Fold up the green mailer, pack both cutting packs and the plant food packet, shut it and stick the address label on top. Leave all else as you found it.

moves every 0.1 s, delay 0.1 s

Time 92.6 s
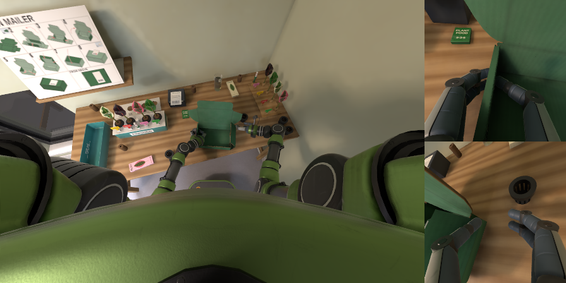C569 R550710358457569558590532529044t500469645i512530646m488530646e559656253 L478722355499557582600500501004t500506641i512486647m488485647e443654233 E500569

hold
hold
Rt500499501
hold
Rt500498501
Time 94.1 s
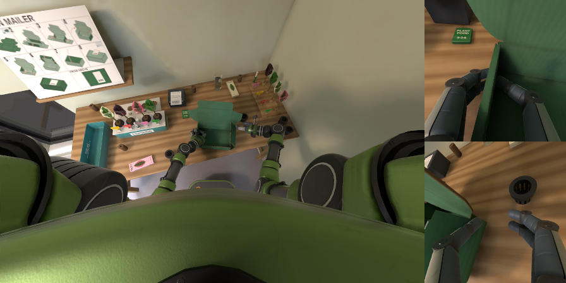C569 R549710359457569558590532529045t500468646i512530646m488530646e559655254 L478723355498556583600500502004t500507642i512486647m488485647e443654233 E500569

R514482477500505504500
R507478488500501504500t500497500
R495481498500499504500
R484487503500498503500
R474496503
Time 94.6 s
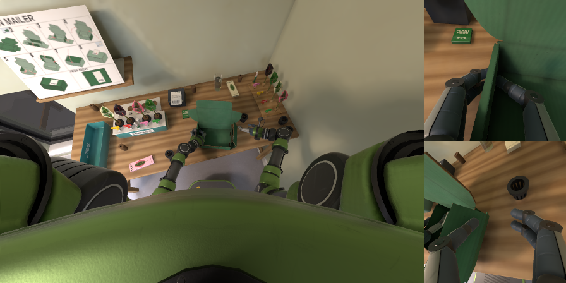C569 R553703353455567559589537525054t500463645i512535646m488535646e557656248 L478723355499556583600500501004t500507642i512486647m488486647e443654233 E500569

R469501503
R468506503
R470510502
R471514502500501499500
R472517501500503497500
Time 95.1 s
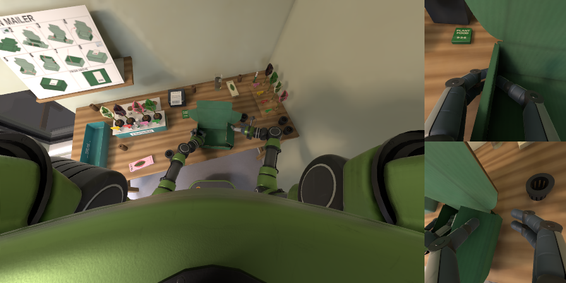C569 R540704354454566559589538526054t500463645i512535646m488535646e556656246 L478723355499556583600500502004t500507642i512486647m488486647e443654233 E500569

R475518501500505495500t500501500
R479518500500506493500
R487513499
hold
R498503500
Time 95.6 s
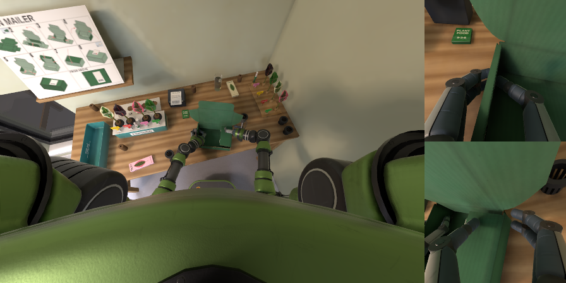C569 R532710354463569562593532521053t500464645i512535646m488535646e556655241 L478723355498556583600500502004t500507642i512487646m488486647e443654233 E500569

Rt500499501
R499501501499500499500
hold
hold
R499501501500500500500
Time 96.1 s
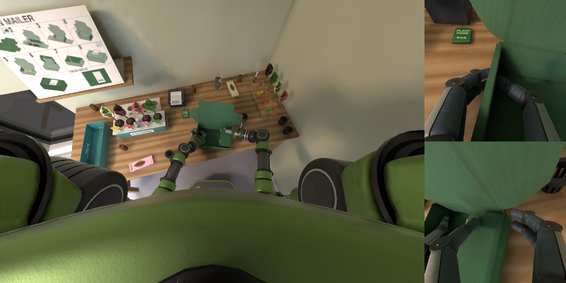C569 R532711354463570561593531520054t500463646i512535646m488535646e556655241 L478723355498556583600500502004t500507642i512487646m488486647e443654233 E500569

R498503500500502498500t500509499i500492500m500492500
R497507499500505494500t500504499i500498500m500498500
R496511498499508491500t500512497i500492499m500492499
R496513497499509489500t500521494i500485497m500485497
R496513497499509489500t500527491i500480495m500480495
